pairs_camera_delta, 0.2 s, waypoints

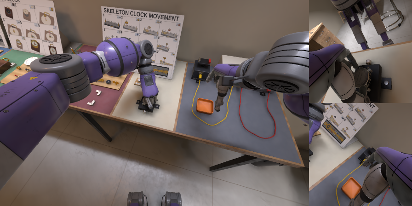R 192 -35 406, 0 56 83, 0 -83 56, 72, tips 15 -12 123, 15 106 124, 6 44 75, -10 40 66. L -31 -8 582, 1 56 83, -29 -79 54, 29, tips 16 -17 107, 16 -77 108, 6 -43 74, -10 -40 66. Base. Camera 1308, 0 -56 -83

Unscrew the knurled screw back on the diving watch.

R: position x=+0 y=+0 z=+0 grip=-1 thumb thumb_x=+0 thumb_y=+0 thumb_z=+0 index index_x=+0 index_y=+0 index_z=+0 middle middle_x=+0 middle_y=+0 middle_z=+1 ring ring_x=+0 ring_y=+0 ring_z=+1 | L: position x=-1 y=+0 z=+2 rotation rx=+0.0 ry=+1.8 rz=+3.6 grip=+1 thumb thumb_x=-1 thumb_y=+1 thumb_z=+0 index index_x=+0 index_y=+0 index_z=+0 middle middle_x=+0 middle_y=+0 middle_z=+0 ring ring_x=+0 ring_y=+0 ring_z=-1
